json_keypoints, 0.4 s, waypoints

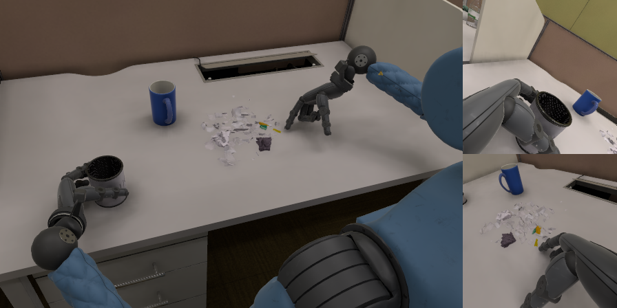R 624 -87 793, -52 41 -75, 84 40 -37, 71, tips 17 -13 122, 29 105 124, 6 44 75, -13 40 67. L 601 458 815, 47 -80 -37, -86 -51 0, 95, tips 17 9 123, 29 -101 125, 6 -103 125, -18 -103 121. Camera -43 479 1449, 66 -34 -67, -41 -91 5
{"right": {"points": [687.0, -136.5, 883.3, 586.3, -105.5, 810.2, 662.7, -69.5, 776.6], "thumb": [16.8, -13.0, 121.8], "index": [29.0, 104.9, 123.5], "middle": [5.6, 44.1, 75.2], "ring": [-13.1, 39.9, 67.0]}, "left": {"points": [544.3, 553.5, 860.3, 551.7, 428.5, 815.5, 650.2, 487.1, 815.0], "thumb": [16.9, 9.0, 123.1], "index": [28.6, -101.2, 125.1], "middle": [5.6, -103.0, 124.5], "ring": [-17.6, -103.0, 121.0]}}

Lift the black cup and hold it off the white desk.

{"right": {"points": [686.9, -136.4, 876.1, 586.2, -105.3, 802.9, 662.7, -69.4, 769.4], "thumb": [16.8, -12.7, 121.9], "index": [29.1, 104.9, 123.5], "middle": [5.6, 44.1, 75.1], "ring": [-13.2, 39.9, 67.7]}, "left": {"points": [551.3, 540.1, 860.4, 559.1, 415.2, 815.7, 657.3, 473.7, 815.3], "thumb": [16.9, 8.4, 123.5], "index": [29.0, -102.6, 124.6], "middle": [5.6, -103.7, 124.6], "ring": [-18.0, -103.0, 121.0]}}
